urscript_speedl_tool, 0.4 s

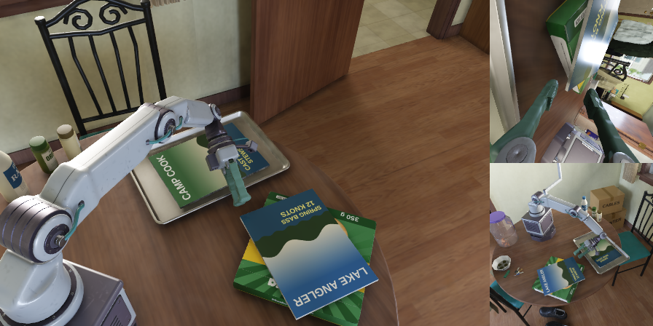R -8 800 605, 36 50 -79, 20 -87 -45, 45. Camera 862, 0 75 67, 100 0 0

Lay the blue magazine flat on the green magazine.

speedl(in_tool([0.000, 0.001, 0.032, 0.00, 0.00, 0.00]), a=5)
rq_move(141)
